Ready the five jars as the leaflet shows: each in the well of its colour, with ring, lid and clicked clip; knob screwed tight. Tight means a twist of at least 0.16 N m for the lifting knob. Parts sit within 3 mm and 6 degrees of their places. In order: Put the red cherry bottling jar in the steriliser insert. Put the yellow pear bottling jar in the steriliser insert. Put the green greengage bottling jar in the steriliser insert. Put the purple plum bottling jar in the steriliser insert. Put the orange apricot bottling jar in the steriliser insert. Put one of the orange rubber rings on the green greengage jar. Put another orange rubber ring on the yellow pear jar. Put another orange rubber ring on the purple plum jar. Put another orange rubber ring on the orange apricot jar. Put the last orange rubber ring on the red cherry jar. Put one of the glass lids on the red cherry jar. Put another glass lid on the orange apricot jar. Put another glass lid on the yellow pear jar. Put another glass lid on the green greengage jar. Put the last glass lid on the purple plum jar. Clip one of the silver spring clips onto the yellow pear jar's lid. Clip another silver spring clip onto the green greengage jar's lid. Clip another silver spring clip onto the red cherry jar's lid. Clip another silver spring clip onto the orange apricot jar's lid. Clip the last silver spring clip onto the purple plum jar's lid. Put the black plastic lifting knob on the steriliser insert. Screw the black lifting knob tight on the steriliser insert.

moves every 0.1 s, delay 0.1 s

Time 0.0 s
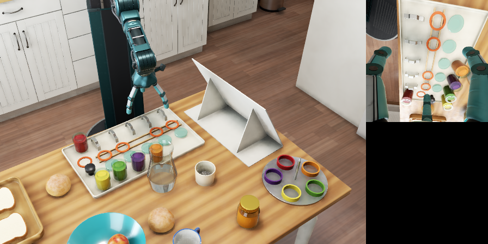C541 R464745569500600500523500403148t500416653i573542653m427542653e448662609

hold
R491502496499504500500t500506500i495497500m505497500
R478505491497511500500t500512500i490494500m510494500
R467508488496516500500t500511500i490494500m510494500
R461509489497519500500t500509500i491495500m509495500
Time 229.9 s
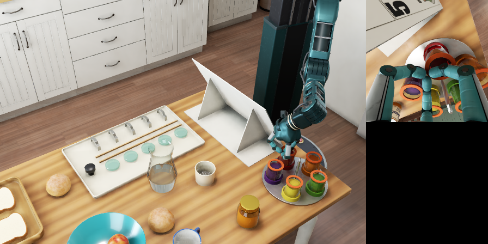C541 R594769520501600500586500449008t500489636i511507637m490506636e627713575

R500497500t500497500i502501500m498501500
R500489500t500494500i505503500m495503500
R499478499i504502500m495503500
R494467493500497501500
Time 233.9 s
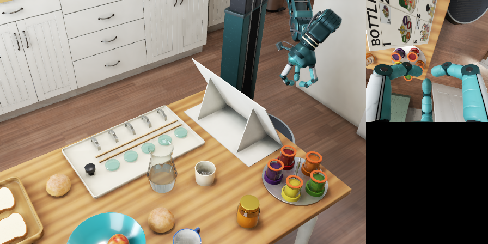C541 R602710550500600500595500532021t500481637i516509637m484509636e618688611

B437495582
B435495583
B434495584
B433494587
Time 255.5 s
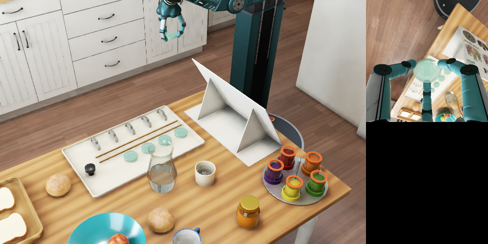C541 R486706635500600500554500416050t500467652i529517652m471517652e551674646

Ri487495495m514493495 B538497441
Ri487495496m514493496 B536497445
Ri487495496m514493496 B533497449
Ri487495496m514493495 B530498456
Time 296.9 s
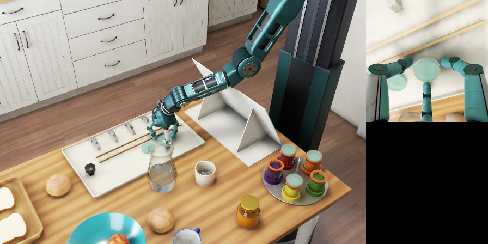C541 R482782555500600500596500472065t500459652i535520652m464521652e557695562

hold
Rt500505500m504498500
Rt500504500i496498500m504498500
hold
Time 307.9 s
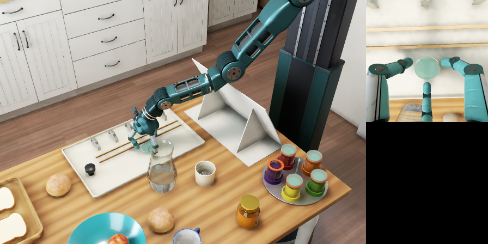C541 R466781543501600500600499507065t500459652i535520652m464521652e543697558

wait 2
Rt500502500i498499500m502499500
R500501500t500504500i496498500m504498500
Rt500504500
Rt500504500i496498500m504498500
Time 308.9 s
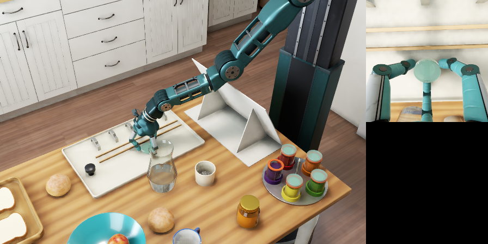C541 R466782543500600500600500507053t500465652i530518652m469518652e541696557

R503471487500498500500
R505467480500496500500t500515495i480489492m519489492
R505472480500496500500t500512496i483490493m517490493
R503481485t500511496i484491494m516491494
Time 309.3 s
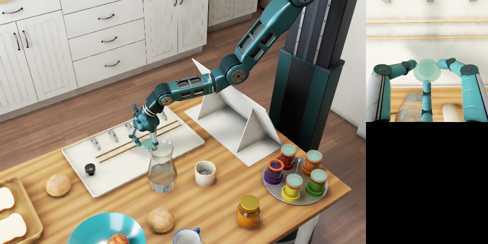C541 R467772538500600500600500510049t500468652i529517652m471517652e547700557

R501490492t500510497i485491495m515492495
Ri486492495m514492495
R500500500500499500500
Rt500510497
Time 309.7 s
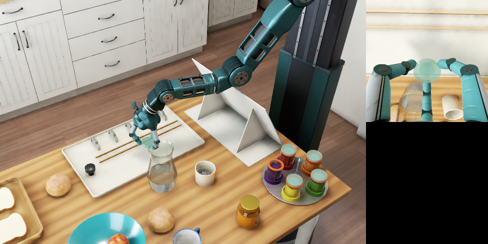C541 R468766534500600500599500511050t500467652i529517652m471517652e548700555

hold
R500499500t500509497m513492495
R500494500i487492495e500495500
R500486500e500486500
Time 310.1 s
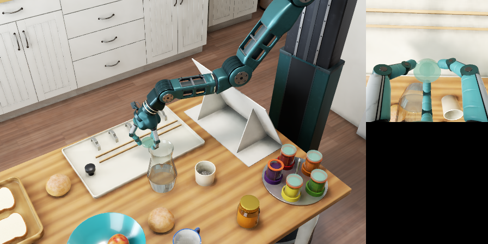C541 R468766534500600500599500512050t500467652i529517652m471517652e548700555

R500479500e500479500
R501476500e500478500
R501476500e500478500
R500481500e499478500
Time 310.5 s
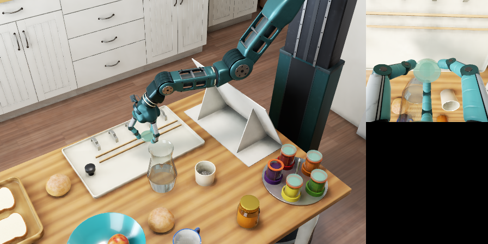C541 R468757534500600500599500512050t500467652i529517652m471517652e548693556

R500490500e499485500
Re499495500
hold
hold
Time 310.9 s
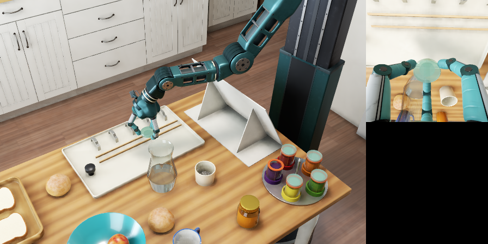C541 R468753534500600500599500512050t500467652i529517652m471517652e548687555

hold
R502499500
R511499497500499500500
R522500492500497500500
R535501488500495500500
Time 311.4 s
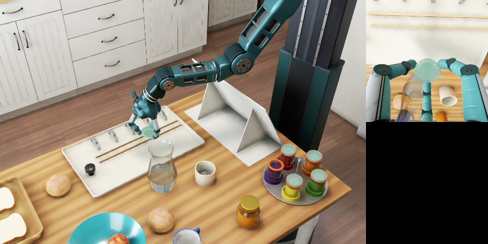C541 R470753534500600500599500513050t500467652i529517652m471517652e550688556

R545502485500494500500
R550502483500494500500t500510497i486492495m514492495
R550501483500493499500
R550502484500493499500
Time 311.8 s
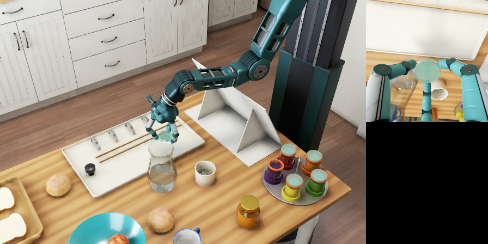C541 R487754528499600500598501521050t500467652i529517652m471517652e566696558

R550502483500492499500
R550502482500492499500
R550502482500492499500
R549503482500493500500
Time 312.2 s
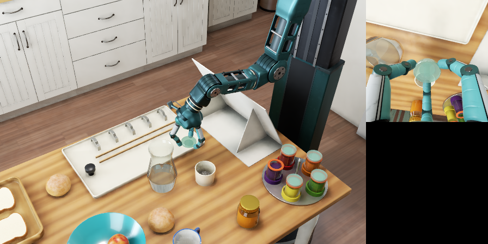C541 R509754521500600500595500532050t500467652i529517652m471517652e582700562

R549503482500493499500
R549502482499492499500
R549502482499492499500
R550503482500492499500
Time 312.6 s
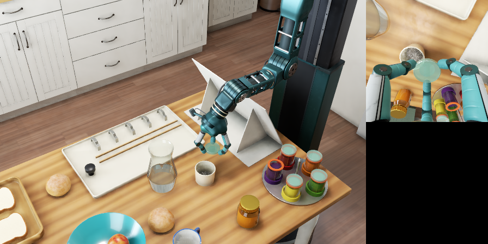C541 R530755514499600500591500542050t500467652i529517652m471517652e593701569

R550503481500492499500
R549503481500492499500
R549503483500492499500
R550503485499492499500
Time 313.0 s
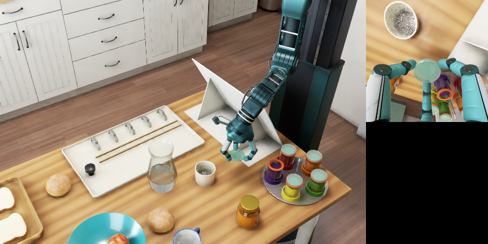C541 R549756508499600501586500551050t500467652i529517652m471517652e596701575

R551504489499493499500
R550504497500493499500
R547504505500493499500
R537504508500495499500
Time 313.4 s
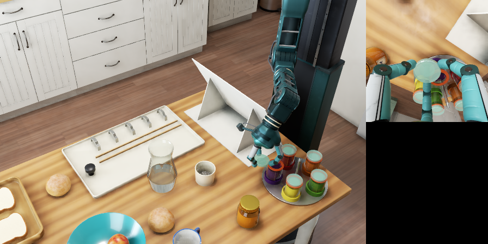C541 R573758503499600500579500562050t500467652i529517652m471517652e594700579

R526503507500496499500
R513502505
R504500502
hold
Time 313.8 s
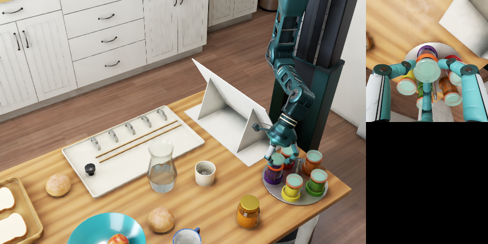C541 R585759506499600500575500567050t500467652i529517652m471517652e592700583

hold
R500508499
R500516499
R500517499
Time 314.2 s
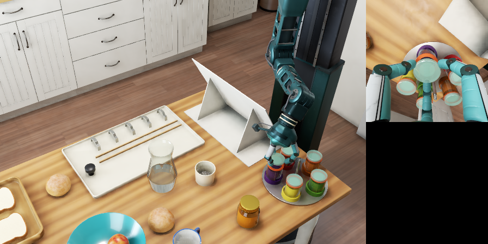C541 R585760506500600500575500566050t500467652i529517652m471517652e592700583

R500513499
R500508500
hold
hold
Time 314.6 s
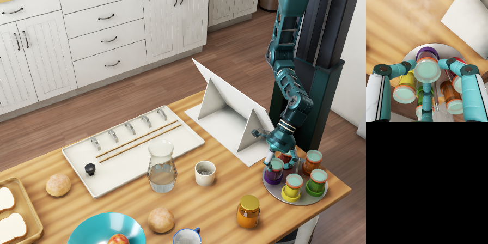C541 R585766506500600500575500566050t500467652i529517652m471517652e592700582

R500502500t500507498i489494497m510494497
R500501500t500502499i496498499m504498499
Rt500499500i501500500m499500500
R500498500t500499500
R499489500t500498500i501501500m499501500
R494480498500501500500t500498500i502501500m498501500
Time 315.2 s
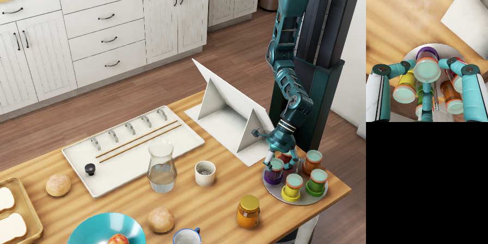C541 R585765506500600500575500566053t500465652i530518652m469518652e592700583

R479480493500504500500t500494500i505503500m495503500
R464486489500507500500i505503500
R454492495500509500500
R451496505500510500500t500498501
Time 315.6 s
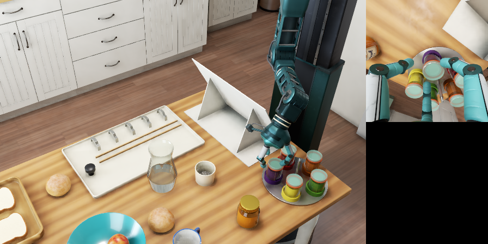C541 R577758503500600500578500562063t500460652i534520652m465520652e594700580

R453499518500511501500
R457501529500512501500
R461502536500512501500m499500501
R464502539500512501500
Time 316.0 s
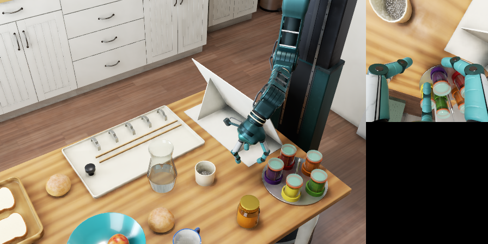C541 R557757509501600500587499549066t500458653i536521652m464521652e597700579

R465502539501512501500
R465502539501512501500
R465502539501512501500
R465502540500512501500
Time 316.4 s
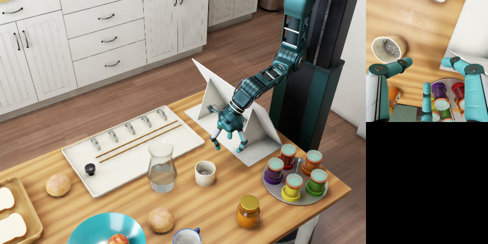C541 R543758523501600500594499535067t500458653i536521652m463521653e602700579

R465502540500512501500
R466502540501512501500
R465502539501512501500
R465502539501512500500
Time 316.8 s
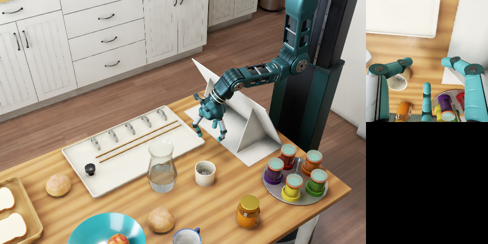C541 R528759539501600499598500518067t500458653i536521652m463521653e602700573

R465502540501512500500
R465502540501512500500
R465502539501512501500
R465502539501512501500
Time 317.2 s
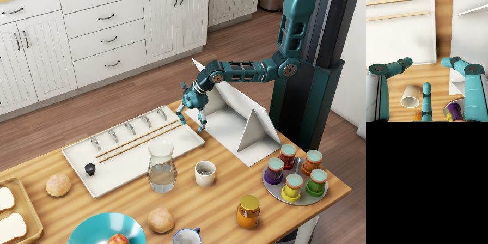C541 R510760558501600499600499498067t500458653i536521652m463521653e593701569

R465503539501512501500
R466505539501512500500
R466507539501512500500
R466509538501512500500
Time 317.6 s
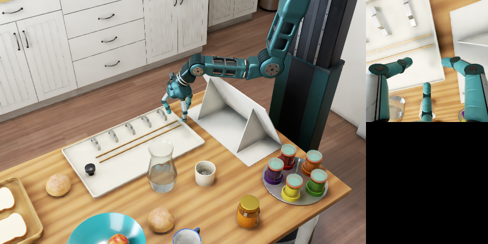C541 R495761574501600500598499480067t500458653i536521652m463521653e578700569

R468511537501512501500
R471513535500511501500
R477512527500508501500
R484509519501506501500
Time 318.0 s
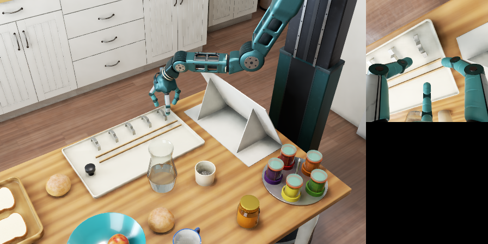C541 R481766590501600499593499463067t500458653i536521652m463521653e562695574

R492505509
hold
hold
R501499500500500500500
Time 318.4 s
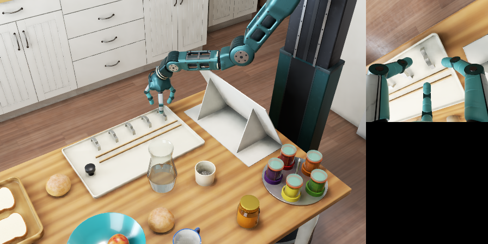C541 R477769595500600500591500459067t500458653i536521652m463521653e555692576

hold
R500500500
Rt500503500i498499501m503498500
Rt500509500i493496501m508495500
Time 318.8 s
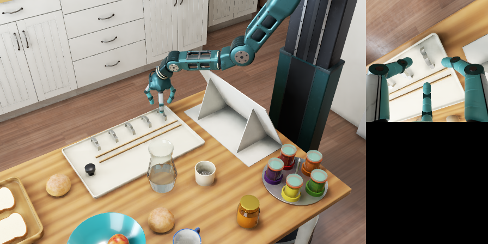C541 R477768595500600500591500458067t500458653i536521652m463521653e555692576

Rt500512500i490494501m511494500
Rt500513500i489494500m511494500
Rt500508500
Rt500508497i489494496m511494496
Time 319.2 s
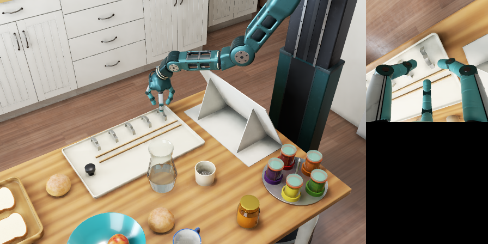C541 R477768595500600500591500459045t500470653i527516653m473515653e555692576

Rt500502500i498499500m502499500
Rt500504499i495497498m505497498
Rt500512495i486492493m515492493
Rt500501500i498499500m502499500
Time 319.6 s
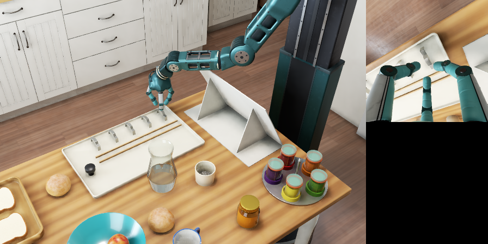C541 R477768595500600500591500459031t500476652i521512652m480512652e555692576

Rt500507497i490494496m510495496
Rt500493504i508504505m492505505
Rm493504503
Rt500494503
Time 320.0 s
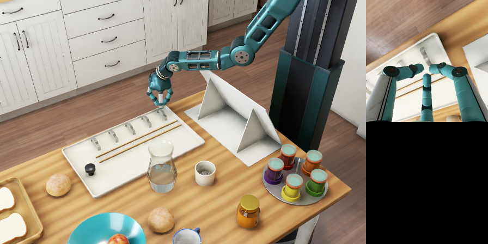C541 R477768595500600500591500459013t500483650i512507649m488507649e555692576

hold
R500501500i501501500
R499509500
R498518501
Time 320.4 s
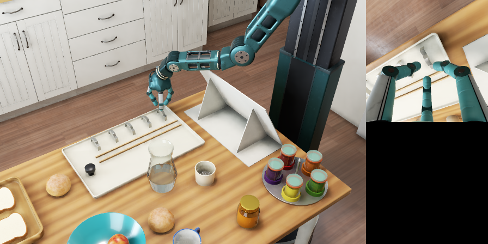C541 R477769595500600500591500459029t500477653i520511653m480511652e555692576

R498521501
R499518500
R500511500
hold
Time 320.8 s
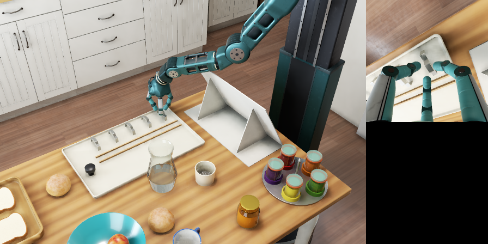C541 R476776595500600500591500458029t500477653i520512652m480512652e551689577

hold
hold
Rt500503500i498499500m502499500
R500501500t500506500i496497500m504498500
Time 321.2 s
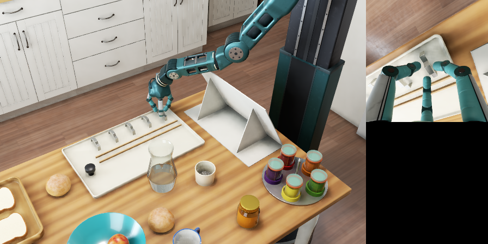C541 R476777595500600500591500459029t500477653i520512652m480512652e550689577

hold
Rt500505500i495497500m504498500
Ri496498500m504498500
R500499500t500503499i497498499m502499499
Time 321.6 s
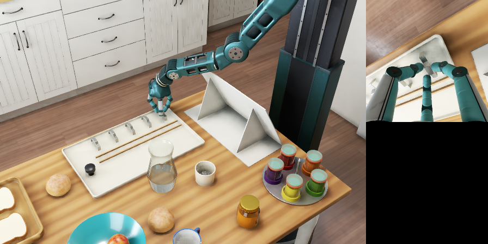C541 R476777595500600500591500458020t500483653i516509653m484509652e550689577

R501491498t500505497i494496496m505497497
R502482494t500506497i493496496m506497497
R506477482i493496496m506496497
R511477471t500505498i493496497
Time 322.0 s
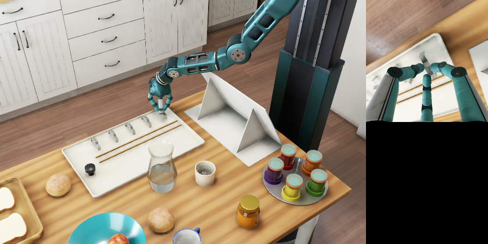C541 R477774594500600500591500458016t500485652i515508652m486508651e553691576

R514480465m505497498
R513483464
R510488471
R506492480
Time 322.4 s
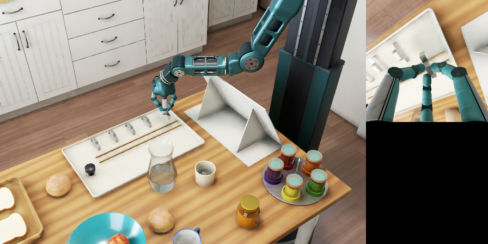C541 R482765581500600500591501459014t500487651i515509652m487508651e563696570

R503496490
R501498497
hold
hold
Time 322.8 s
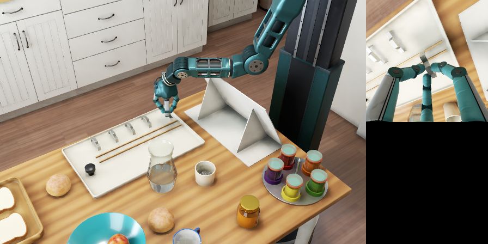C541 R484763576500600500591500458014t500487651i515509652m487508651e566697569

Rt500503499i492495496m505498498 B496500502
Rm505499498 B483500509
Rm505499498 B468499517
Rm505499498 B457499522
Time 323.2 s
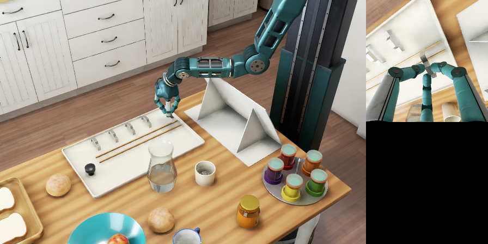C541 R486763576501600500592500460014t500486652i515509652m487508651e568696570

R505497503m506499498 B455499522
Rm506499498 B462499518
Rm506499498 B477500512
Rm506499498
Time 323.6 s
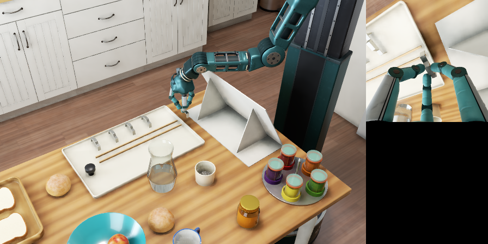C541 R500762582500600499594500465014t500486652i515509652m487508652e581697580

Rm506499498
Rm506500498
R500500500m506500498
Rm506500498
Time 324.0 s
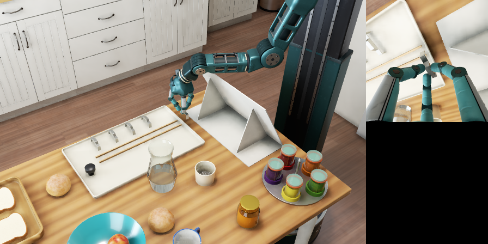C541 R500763581500600500594500466014t500486652i515509652m487508652e582697582

Rt500502499m506500498
Rm506500498
Ri491495496m506500498
Rm506500498
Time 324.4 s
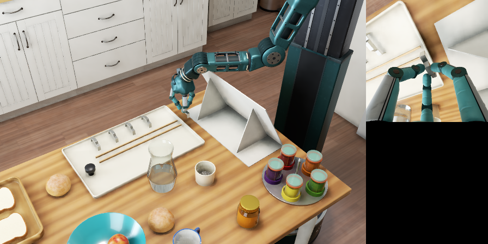C541 R501762582500600500594500466014t500486652i515509652m487508652e582697582

Rm506500498
R502499499m506500498
R508498491m506500498
R515497480m506500498
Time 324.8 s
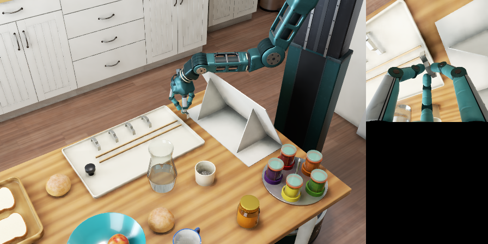C541 R501763581500600500594500466014t500486652i515509652m487508652e582697581

R523496468m506500498
R528495459500501500500m506500498
R532495456m506500497
R532494456m506500497
